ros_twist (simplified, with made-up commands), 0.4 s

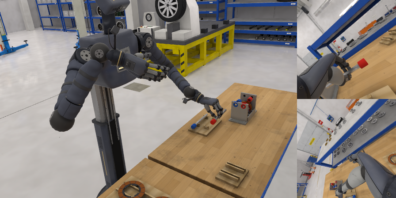R 481 -173 552, 20 96 -21, 89 -27 -37, 96, tips 15 -12 123, 21 106 124, 4 106 125, -13 107 122, -28 104 102. L 536 289 105, 54 -1 -84, -84 0 -54, 9, tips 15 -34 124, 24 -58 125, 6 -58 125, -10 -41 57, -22 -42 51. Base. Camera 1055 -921 827, -59 69 -41, 78 62 -8

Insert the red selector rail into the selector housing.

right_twist: {linear: {x: 0.000, y: 0.000, z: 0.000}, angular: {x: 0.00, y: 0.00, z: 0.00}}
right_gripper: {position: 0.096}
right_thumb: {thumb_x: 0.000, thumb_y: 0.000, thumb_z: 0.000}
right_index: {index_x: 0.000, index_y: 0.000, index_z: 0.000}
right_middle: {middle_x: 0.000, middle_y: 0.000, middle_z: 0.000}
right_ring: {ring_x: 0.000, ring_y: 0.000, ring_z: 0.000}
right_little: {little_x: 0.000, little_y: 0.000, little_z: 0.000}
left_twist: {linear: {x: 0.176, y: 0.055, z: 0.028}, angular: {x: -0.03, y: 0.00, z: 0.00}}
left_gripper: {position: 0.000}
left_thumb: {thumb_x: 0.000, thumb_y: 0.000, thumb_z: 0.000}
left_index: {index_x: 0.000, index_y: 0.000, index_z: 0.000}
left_middle: {middle_x: 0.000, middle_y: 0.000, middle_z: 0.000}
left_ring: {ring_x: 0.001, ring_y: -0.004, ring_z: -0.001}
left_little: {little_x: 0.000, little_y: 0.000, little_z: 0.000}
cmd_vel: {linear: {x: 0.000, y: 0.000}, angular: {z: 0.000}}
